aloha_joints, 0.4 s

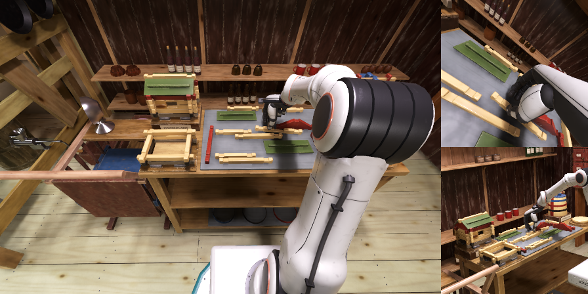R joints 12 18 102 10 29 -33, 702 -85 51, -1 0 -100, 100 1 -1, 22, tips 21 45 176, 34 88 178, 9 89 178, -14 57 94, -30 56 84. Torso joints 369. Base. Camera 21 155 634, 67 -1 -74, -1 -100 0
[0.206, 0.311, 1.780, 0.167, 0.508, -0.573, 0.16, 0.021, 0.045, 0.176, 0.034, 0.088, 0.178, 0.009, 0.089, 0.178, -0.014, 0.057, 0.094, -0.030, 0.056, 0.084, 0.369, 0.000, 0.000, 0.000]

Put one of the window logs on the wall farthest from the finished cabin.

[0.184, 0.267, 1.849, -0.012, 0.445, -0.245, 0.17, 0.021, 0.044, 0.176, 0.034, 0.088, 0.178, 0.009, 0.089, 0.178, -0.014, 0.057, 0.093, -0.030, 0.056, 0.084, 0.369, 0.000, 0.000, 0.000]
